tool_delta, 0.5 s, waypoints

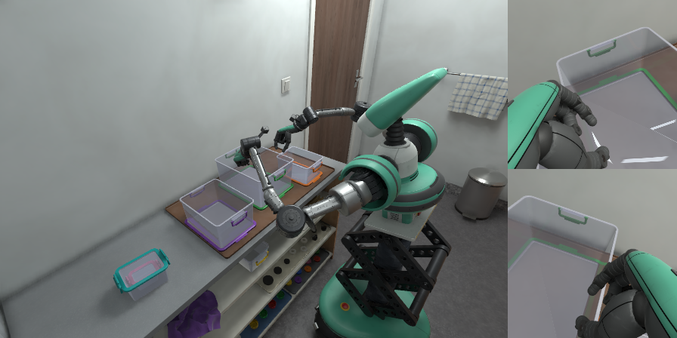R 93 654 1210, -29 92 -26, -69 -1 72, 16, tips 15 25 124, 16 69 125, 6 43 73, -10 41 65, -21 39 59. L -49 652 1067, 29 92 27, 71 -2 -70, 16, tips 15 -25 124, 16 -69 124, 6 -43 74, -10 -40 65, -21 -40 59. Base. Camera 866, -3 54 84, 100 6 0

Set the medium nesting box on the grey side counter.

R394545454512477449508t500495500i500505500m500500500r500500500l500500500 L662585552511472442508t500506500i499496500m499500501r499500501l500500500 B500500500
